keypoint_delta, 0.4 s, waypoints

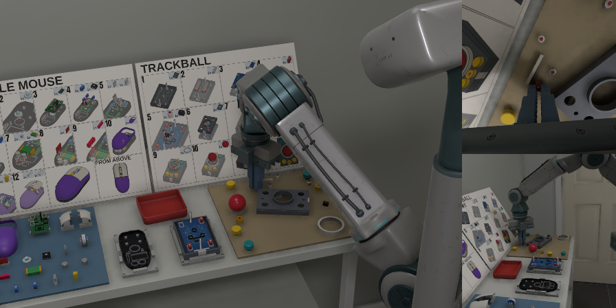R 40 1014 1460, 0 100 0, 74 0 -67, 5. Camera 1857, -1 54 84, 100 2 0

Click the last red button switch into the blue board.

R498399497503499497496499504
